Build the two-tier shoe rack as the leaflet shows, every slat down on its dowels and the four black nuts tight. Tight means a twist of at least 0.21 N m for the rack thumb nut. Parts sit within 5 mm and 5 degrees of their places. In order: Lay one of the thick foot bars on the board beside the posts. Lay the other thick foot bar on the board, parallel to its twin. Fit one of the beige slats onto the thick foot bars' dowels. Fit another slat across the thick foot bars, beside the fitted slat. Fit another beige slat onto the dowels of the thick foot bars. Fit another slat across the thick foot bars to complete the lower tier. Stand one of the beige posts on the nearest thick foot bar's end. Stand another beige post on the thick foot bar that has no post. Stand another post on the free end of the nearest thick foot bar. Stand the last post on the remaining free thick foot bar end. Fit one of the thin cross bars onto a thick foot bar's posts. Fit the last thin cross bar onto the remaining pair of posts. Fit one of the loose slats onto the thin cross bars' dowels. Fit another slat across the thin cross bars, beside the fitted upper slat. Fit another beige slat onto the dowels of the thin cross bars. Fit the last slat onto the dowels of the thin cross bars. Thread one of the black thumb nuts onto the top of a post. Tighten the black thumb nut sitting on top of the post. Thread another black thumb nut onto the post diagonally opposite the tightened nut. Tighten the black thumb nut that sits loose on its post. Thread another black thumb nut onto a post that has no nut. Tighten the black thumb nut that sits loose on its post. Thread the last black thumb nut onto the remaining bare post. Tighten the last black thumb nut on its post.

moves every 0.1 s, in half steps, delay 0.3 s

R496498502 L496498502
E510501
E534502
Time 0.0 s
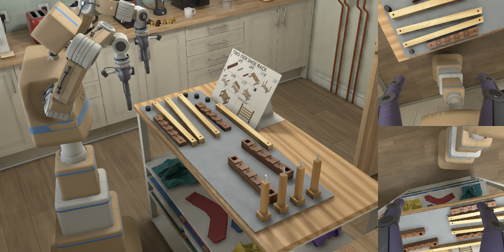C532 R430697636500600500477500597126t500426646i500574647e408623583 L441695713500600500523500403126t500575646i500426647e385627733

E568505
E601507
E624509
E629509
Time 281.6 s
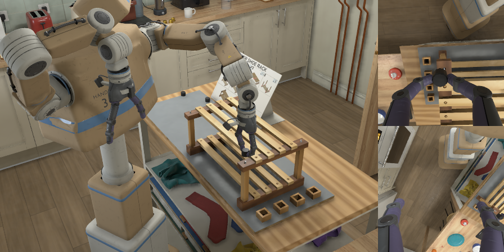C532 R450653511500600500553500585126t500426646i500574647e403584484 L541713560500600500453500589019t500517645i500480646e518626608

L497508508
L497508508
L497508508
L497508508
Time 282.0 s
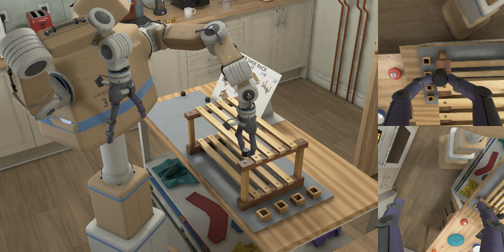C532 R450653511500600500553500585126t500426646i500574647e403584484 L541714560500600500453500588019t500517645i500480646e519627608

L499508508
L499508508
L499508508
L497508508
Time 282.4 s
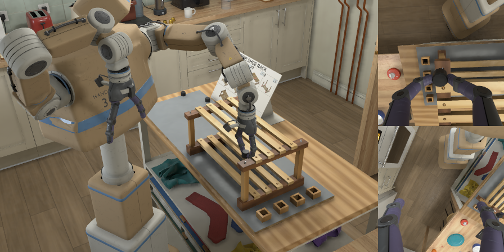C532 R450653512500600500553500585126t500426646i500574647e403584484 L541716561500600500453500588019t500517645i500480646e519628609

L497510510
L497510508
L498508506
L498508504
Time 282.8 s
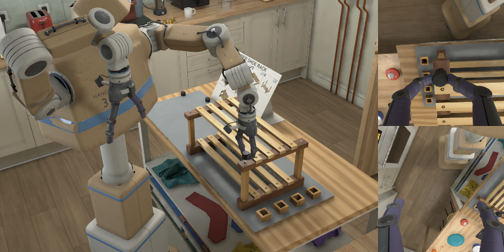C532 R450653511500600500553500585126t500426646i500574647e403584484 L542718562500600500453500588019t500517645i500480646e520629610

L498508504
L498508504
L498506504
L496504502
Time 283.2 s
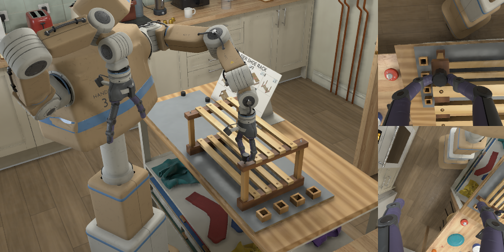C532 R450653511500600500553500585126t500426646i500574647e403584484 L542721563500600500453500588019t500517645i500480646e521631610

L496504502
L496506504
L498506504
L498502504500500500500
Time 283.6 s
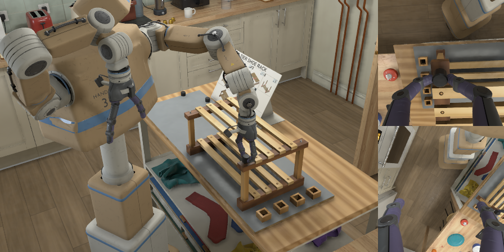C532 R450653512500600500553500585126t500426646i500574647e403584484 L542722563500600500453500588019t500517645i500480646e520632610

L498500504
hold
hold
L498500504500546500500
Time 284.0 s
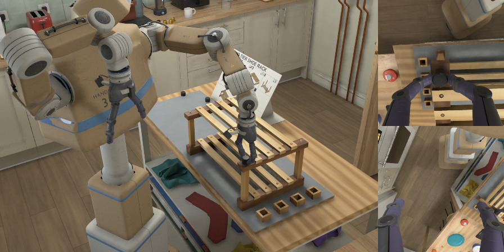C532 R450653511500600500553500585126t500426646i500574647e403584484 L542724563500600500453500589019t500517645i500480646e520633609

L500500502500590500500
L500500502502610500500
L498500502502614500500
L498500502500614500500e495500492
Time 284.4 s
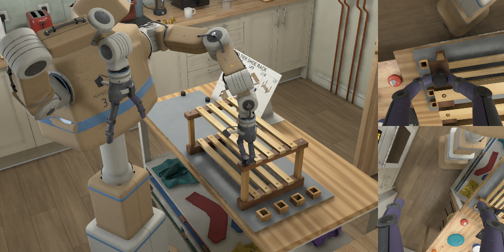C532 R450653511500600500553500585126t500426646i500574647e403584484 L542724563500600500473500596019t500517645i500480646e520633609

L498500504500614500500
L498500504500612500500e496508494
L498500502500612500500e498512494
L498500502500612500500e495510492
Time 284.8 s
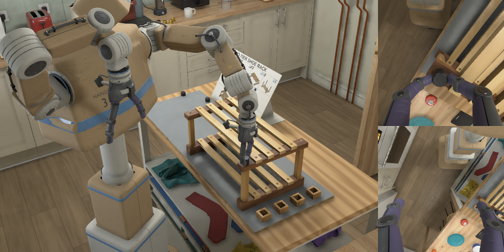C532 R450653511500600500553500585126t500426646i500574647e403584484 L542724562500600500551500586019t500517645i500481646e519630608

L498500502500616500500e493506489
L496500502500614498500e496504494
L496500502500614498500
L496500504500612500500e496504494
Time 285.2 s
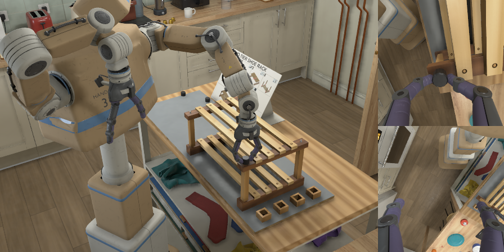C532 R450653511500600500553500585126t500426646i500574647e403584484 L542724562500600500598500522019t500517645i500480646e519631608

L496500504500612500500e498512496
L498500504500612500500
L496500504500612500500e498502496
L496500504500616500500e498504496
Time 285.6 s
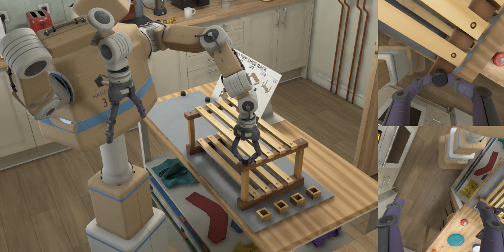C532 R450653511500600500553500585126t500426646i500574647e403584484 L542724562500600500583500444019t500517645i500481646e518630607

L496500504498612500500e498506498
L496500504498612500500e498504498
L496500504500612500500e498502496
L496500504500614500500e498504496
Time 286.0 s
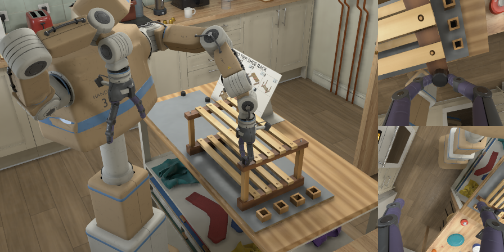C532 R450653511500600500553500585126t500426646i500574647e403584484 L541724562500600500515501401019t500517645i500481646e518630607

L496500504500612500500e500506498
L496500506498614500500
L496500506500604500500
L498500504500570500500t500470484i500546469
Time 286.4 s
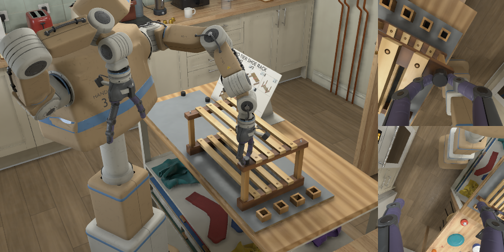C532 R450653511500600500553500585126t500426646i500574647e403584484 L541724562500600500439500421019t500517645i500481646e518630607

hold
hold
hold
L498498504
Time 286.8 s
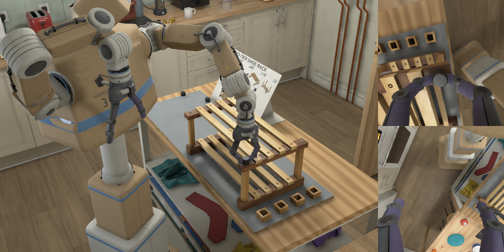C532 R450653511500600500553500585126t500426646i500574647e403584484 L541724562500600500405500469019t500517645i500481646e518628607

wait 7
Lt500478490i500535481
Lt500493498i500511497
Lt500501500i500499500
Lt500503500i500497500
Lt500504500i500496500
hold
Lt500502500
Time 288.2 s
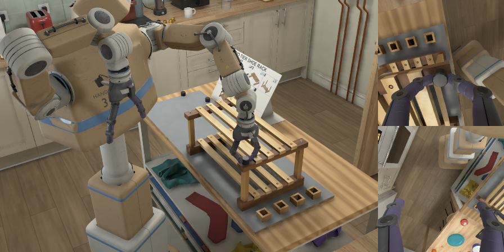C532 R450653511500600500553500585126t500426646i500574647e403584484 L541724562500600500405500469022t500518646i500479646e518627607

L498496504t500503500
L498496504500490500500t500503500
L498498504500454500500
L498500504500414500500i500499500
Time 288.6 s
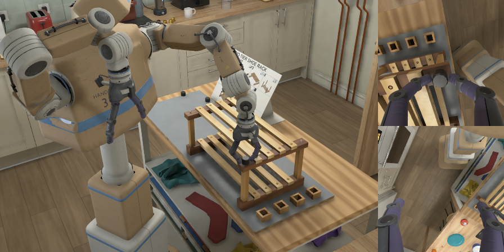C532 R450653511500600500553500585126t500426646i500574647e403584484 L541724562500600500405500469030t500522646i500476646e518628607

L498500504500394500500
L498498504500390500500
L498498502500390500500
L498498504500388500500
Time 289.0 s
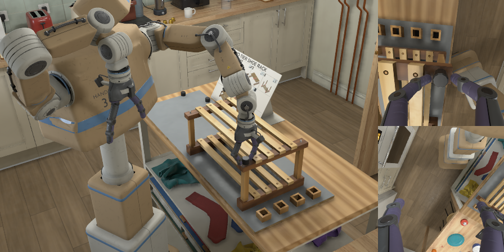C532 R450653511500600500553500585126t500426646i500574647e403584484 L541724562500600500419500442033t500525646i500475646e519629608

L498498504500392500500
L500496504500392498500
L498496504500390500500e496512496
L496498504500390500500e496502494
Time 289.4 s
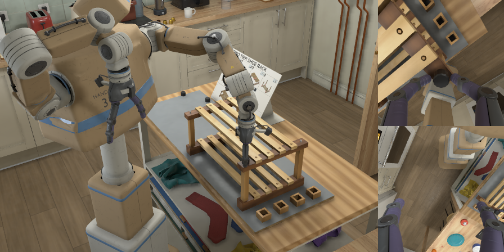C532 R450653511500600500553500585126t500426646i500574647e403584484 L541724562500600500496500400034t500525646i500475646e520634608

L496498504500390500500e496498494
L498496504500392500500
L498498504500392500500e494504494
L496498504500390500500e494496494
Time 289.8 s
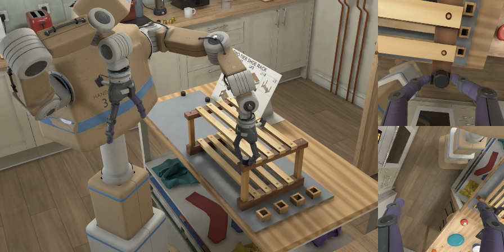C532 R450653511500600500553500585126t500426646i500574647e403584484 L541724562500600500568500427034t500525646i500475646e520636609

L498496504500392500500
L498496504500392500500e492502493
L496498506500390500500e496500494
Re504500500 L496496504500390500500t500501500e494500494
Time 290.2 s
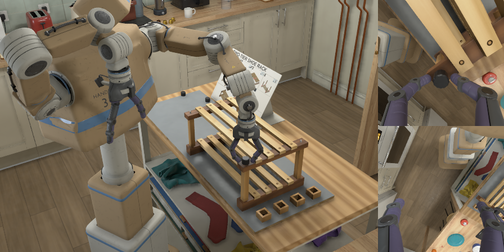C532 R450653511500600500553500585126t500426646i500574647e403584484 L541724562500600500600500497034t500525646i500475646e520636609

L498498504500390500500e499504492
L498498504500388500500e494506494
L496496504500392500500e494502494
L496498504500392500500e497502492
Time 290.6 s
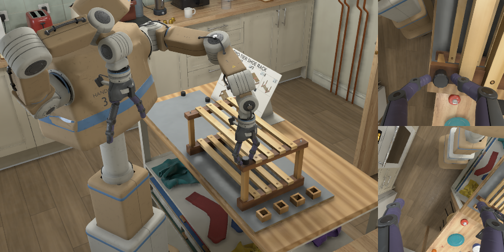C532 R450653511500600500553500585126t500426646i500574647e403583484 L542724562500600500572500570034t500526646i500475646e520635608

L498496504500390500500
L498496504498390500500e500502498
L496498504498390500500e500498500
L498496504500392500500e496498494
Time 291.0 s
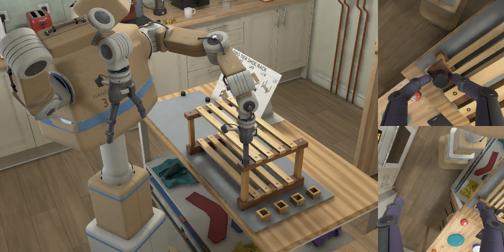C532 R450653511500600500553500585126t500426646i500574647e403584484 L541724562500600500511500599034t500526646i500475646e520636608

L498498504500392500500
L498496504500400500500e496508494
L496498504500438500500
hold
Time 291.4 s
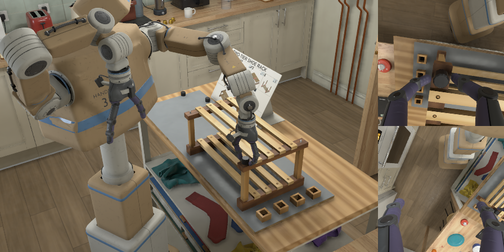C532 R450653511500600500553500585126t500426646i500574647e403584484 L542724562500600500429500571034t500526646i500475646e520636608

hold
Li500501500
Lt500496500i500505500
hold
